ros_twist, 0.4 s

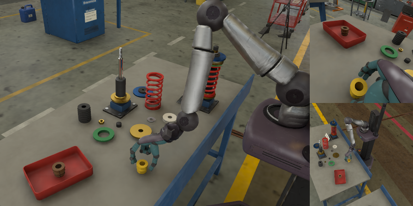R 437 277 776, -4 37 -93, 99 11 0, 55, tips 15 12 124, 23 82 125, 6 82 126, -10 40 66, -21 39 60. Base. Camera 65 869 1502, 42 -72 -55, -84 -54 7

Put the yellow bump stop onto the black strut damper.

twist: {linear: {x: 0.000, y: 0.000, z: 0.000}, angular: {x: 0.00, y: 0.00, z: 0.00}}
gripper: {position: 0.032}
thumb: {thumb_x: 0.000, thumb_y: 0.033, thumb_z: 0.000}
index: {index_x: 0.000, index_y: -0.032, index_z: 0.000}
middle: {middle_x: 0.000, middle_y: -0.032, middle_z: 0.000}
ring: {ring_x: 0.000, ring_y: 0.000, ring_z: 0.000}
little: {little_x: 0.000, little_y: 0.000, little_z: 0.000}
cmd_vel: {linear: {x: 0.000, y: 0.000}, angular: {z: 0.000}}
